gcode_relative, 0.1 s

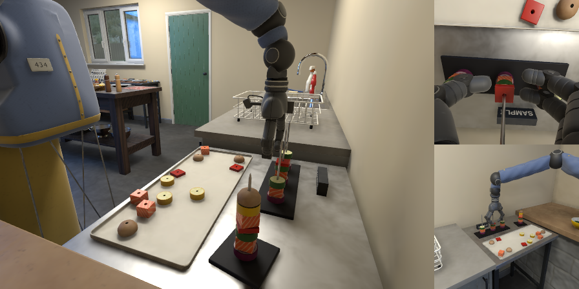R 914 -37 97, 0 0 -100, 13 99 0, 42, tips 0 -34 158, 15 31 160, -15 31 160. Camera 917 -664 340, -24 91 -34, 97 25 1

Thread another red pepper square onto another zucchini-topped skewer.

G91 G1 X-7.4 Y2.7 Z-0.9 A0.0 B-0.2 C4.3 S41.9
M100 (thumb) 0.0 1.2 0.0
